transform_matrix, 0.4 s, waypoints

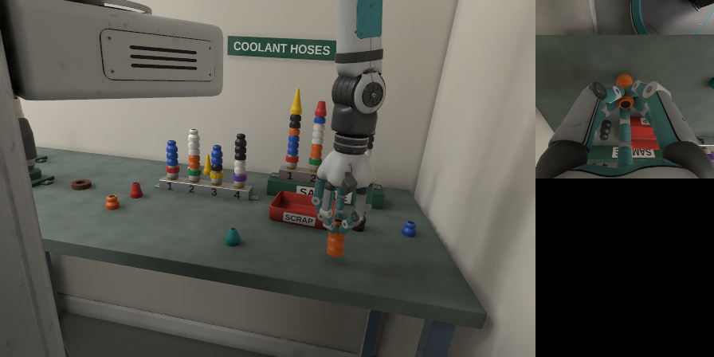R 425 -143 947, 0 0 -100, 35 94 0, 18, tips 0 -14 146, 16 -5 146, 11 14 146, -10 15 146, -16 -5 146. Base. Camera -85 -428 1231, 68 65 -33, 70 -71 6
matrix: -0.936 0.351 0.001 0.425 0.351 0.936 0.002 -0.143 0.000 0.002 -1.000 0.947; gripper: 0.018; thumb: 0.000 -0.014 0.146; index: 0.016 -0.005 0.146; middle: 0.011 0.014 0.146; ring: -0.010 0.015 0.146; little: -0.016 -0.005 0.146
base: 0.000 0.000 0.000

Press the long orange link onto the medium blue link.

matrix: -0.937 0.351 -0.001 0.429 0.351 0.937 0.001 -0.067 0.001 0.001 -1.000 0.990; gripper: 0.036; thumb: 0.000 0.021 0.116; index: -0.029 0.009 0.098; middle: -0.017 -0.023 0.098; ring: 0.017 -0.023 0.099; little: 0.028 0.009 0.099
